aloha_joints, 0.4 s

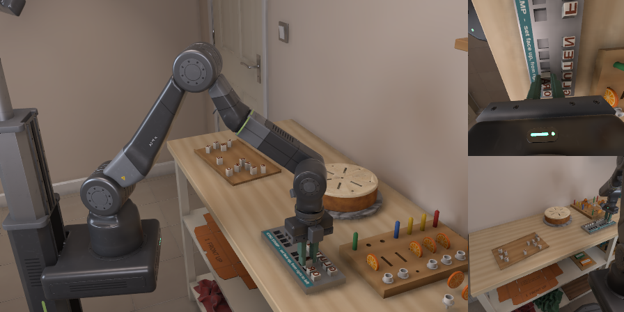R joints 15 46 79 0 55 58, 567 -199 50, 0 1 -100, 96 29 0, 19. Torso joints 466. Base. Camera 340 -1179 802, 5 91 -42, 100 -7 -4
[0.255, 0.801, 1.379, 0.006, 0.965, 1.018, 0.17, 0.466, 0.000, 0.000, 0.000]

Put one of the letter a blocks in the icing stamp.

[0.255, 0.818, 1.384, 0.006, 0.942, 1.018, 0.11, 0.466, 0.000, 0.000, 0.000]
